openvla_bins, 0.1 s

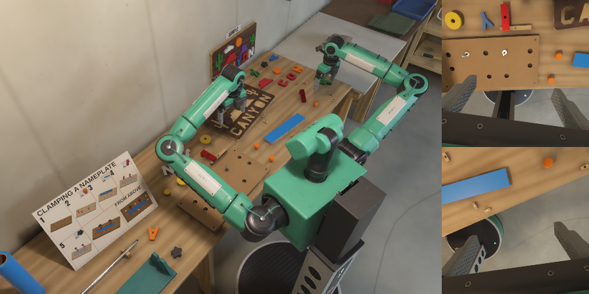R 504 -313 1757, 0 66 75, 79 -46 41, 110. L 47 -134 1522, 0 66 75, 78 -47 41, 110. Base. Camera 1397, 0 -66 -75

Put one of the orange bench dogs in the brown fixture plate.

134 127 130 127 128 133 255 128 128 128 128 128 128 255 128 128 128
